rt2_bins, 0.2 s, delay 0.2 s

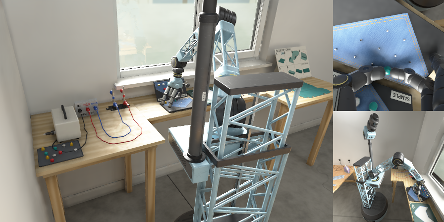R 736 -11 24, -3 7 -100, -54 84 7, 9, tips 0 -18 158, 30 95 176, 0 13 160, -30 96 176. Base. Camera -785 579 773, 84 -29 -46, -31 -95 3

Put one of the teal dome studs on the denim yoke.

0 128 128 130 128 128 128 234 128 127 128 128 128 128 128 129 128 128 129 126 128 128 128
